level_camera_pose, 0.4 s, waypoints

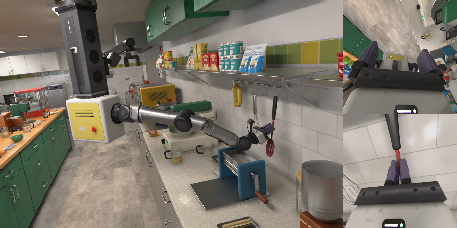R 479 405 1269, 91 -37 20, 22 2 -97, 8. L -313 16 2034, 0 100 0, 89 0 -46, 94. Base. Camera 1588, -2 21 98, 99 11 0
R620601567591463520522502403008 L422504759500600500589500454094 B500500500

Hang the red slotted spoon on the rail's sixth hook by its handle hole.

R620601567591463520522502403026
